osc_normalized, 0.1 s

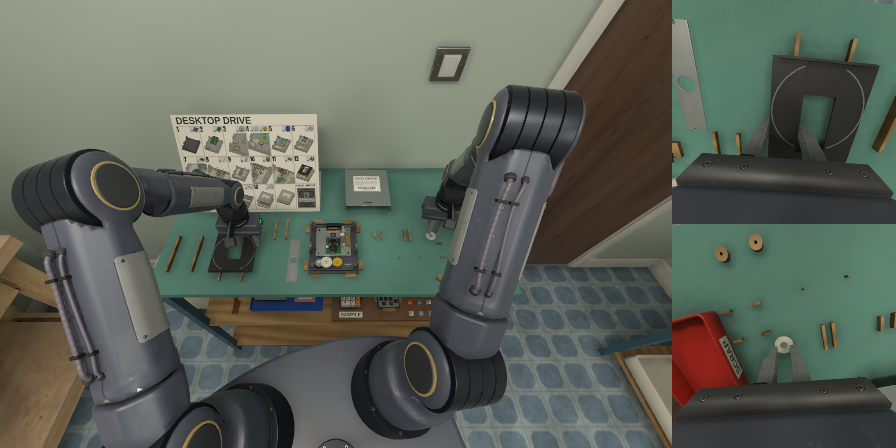R 417 -424 40, 0 0 -100, 42 91 0, 16. L 526 121 22, 2 0 -100, 25 97 0, 41. Base. Head -15 54. Camera 44 -20 722, 56 -15 -82, -26 -97 0

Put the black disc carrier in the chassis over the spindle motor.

[0.000, 0.000, 0.000, 0.000, 0.000, 0.000, 0.71, 0.000, -0.003, 0.031, 0.001, 0.005, 0.000, 0.43, 0.000, 0.000, 0.000, 0.000, 0.000]
